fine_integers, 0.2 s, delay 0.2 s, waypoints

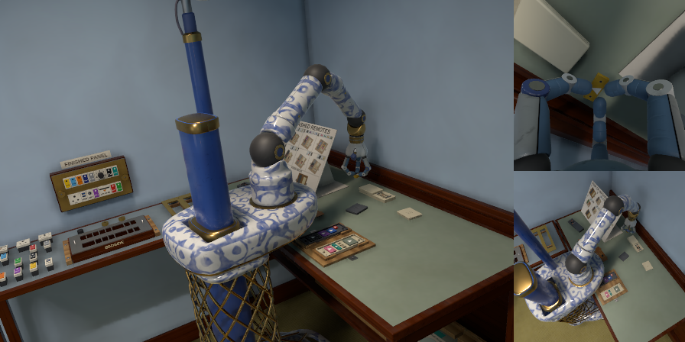R 585 148 58, -1 5 -100, -12 99 5, 18, tips 0 -19 133, 13 8 132, -14 9 132. Base. Camera -659 -1121 760, 48 81 -34, 83 -55 -13
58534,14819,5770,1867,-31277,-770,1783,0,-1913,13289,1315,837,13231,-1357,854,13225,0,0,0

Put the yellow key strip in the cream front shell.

54945,10106,5804,-8122,-30076,-560,349,0,-1609,13131,1244,560,13120,-1354,748,13100,71,-6,1
